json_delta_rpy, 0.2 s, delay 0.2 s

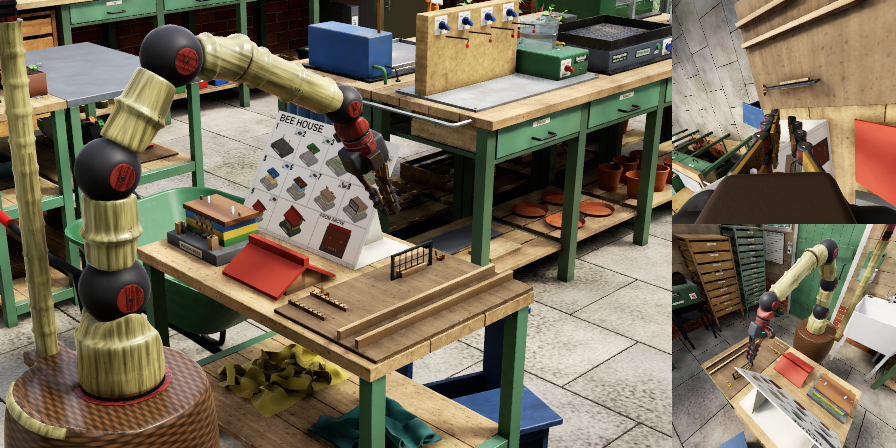R 691 -17 166, 45 0 -89, -89 11 -45, 12. Base. Camera -760 -1544 952, 60 71 -37, 76 -65 -1

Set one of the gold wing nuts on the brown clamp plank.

{"arm": {"position": {"x": 35.1, "y": -11.4, "z": -5.7}, "rotation": {"roll": 0.2, "pitch": 5.7, "yaw": -0.6}}}
